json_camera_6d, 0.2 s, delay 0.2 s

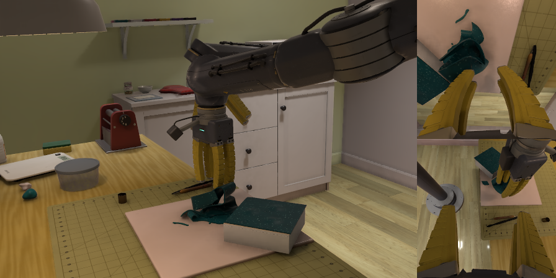R 36 -38 1072, 23 85 -47, -96 11 -26, 110. L 13 99 944, 4 96 26, -58 -19 79, 46. Camera 406, -4 -96 -26
{"right": {"position": [0.036, -0.038, 1.072], "rotation": [0.169, -0.509, -0.844, -0.959, 0.113, -0.261], "gripper": 0.110}, "left": {"position": [0.013, 0.099, 0.944], "rotation": [-0.815, 0.181, -0.551, -0.579, -0.192, 0.793], "gripper": 0.046}}

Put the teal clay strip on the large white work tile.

{"right": {"position": [0.036, -0.038, 1.072], "rotation": [0.169, -0.508, -0.844, -0.959, 0.113, -0.261], "gripper": 0.110}, "left": {"position": [0.044, 0.030, 0.951], "rotation": [-0.814, 0.188, -0.550, -0.579, -0.187, 0.793], "gripper": 0.085}}
